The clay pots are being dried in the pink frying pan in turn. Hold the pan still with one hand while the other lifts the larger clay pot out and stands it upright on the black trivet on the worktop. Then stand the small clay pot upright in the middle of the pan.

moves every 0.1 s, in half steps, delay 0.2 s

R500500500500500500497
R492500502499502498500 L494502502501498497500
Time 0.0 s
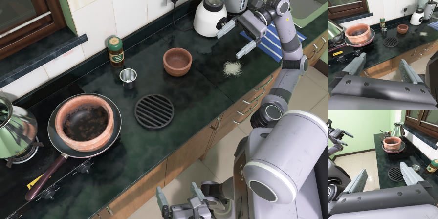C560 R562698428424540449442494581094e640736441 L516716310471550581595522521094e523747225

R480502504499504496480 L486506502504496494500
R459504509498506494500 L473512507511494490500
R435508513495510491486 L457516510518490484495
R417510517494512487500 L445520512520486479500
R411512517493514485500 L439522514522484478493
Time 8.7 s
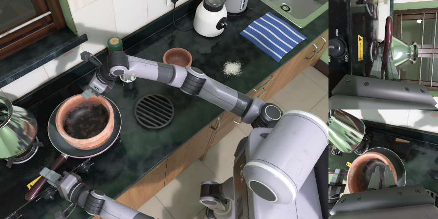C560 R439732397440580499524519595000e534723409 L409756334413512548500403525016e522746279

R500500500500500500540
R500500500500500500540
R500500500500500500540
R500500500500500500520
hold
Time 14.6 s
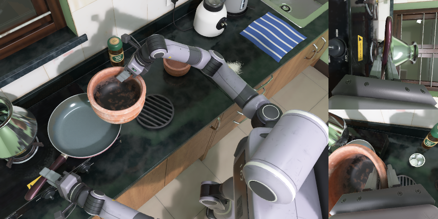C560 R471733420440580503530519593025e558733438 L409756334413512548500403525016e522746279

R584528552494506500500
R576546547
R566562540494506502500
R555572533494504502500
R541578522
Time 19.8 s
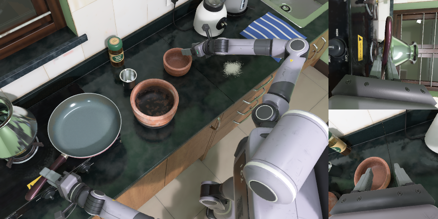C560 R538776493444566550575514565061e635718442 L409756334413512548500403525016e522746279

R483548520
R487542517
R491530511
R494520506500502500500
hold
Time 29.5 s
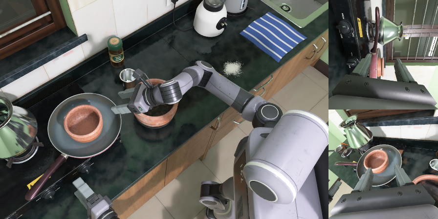C560 R468727386418555514526514596060e546738428 L440747321430504571511402517066e534782253

done
